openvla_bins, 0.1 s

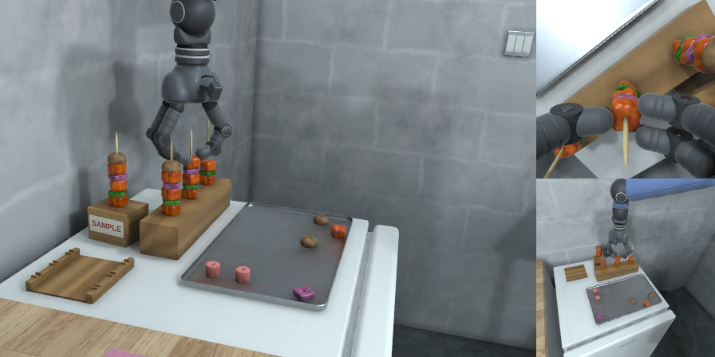R -143 -34 994, -5 95 31, -81 14 -56, 19, tips 0 -22 158, 15 19 160, -15 19 160. Base. Camera 419, 6 -95 -31

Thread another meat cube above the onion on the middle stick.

128 128 128 128 128 128 31 128 126 128 128 130 128 128 130 128 128 128 128
